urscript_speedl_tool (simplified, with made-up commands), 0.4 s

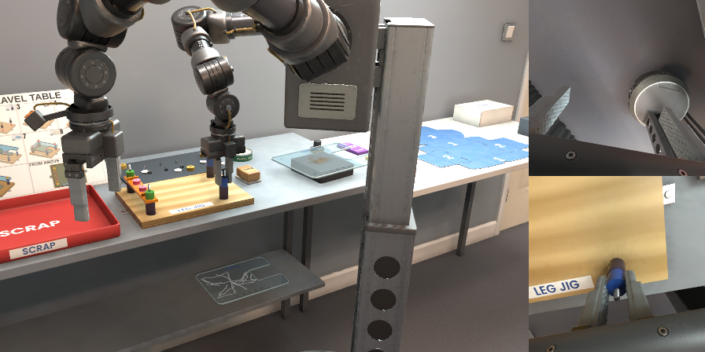R -103 527 1328, 0 100 0, 85 0 53, 21. L -266 351 792, 0 100 0, 16 0 99, 110. Base. Camera 1453, 1 36 93, 100 -2 0

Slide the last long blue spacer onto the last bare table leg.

right: speedl(in_tool([0.001, 0.001, 0.002, 0.00, 0.00, 0.00]), a=5)
right: rq_move(184)
left: speedl(in_tool([0.000, 0.000, 0.000, 0.00, 0.00, 0.00]), a=5)
left: rq_move(0)
set_base([0.000, 0.000, 0.000])
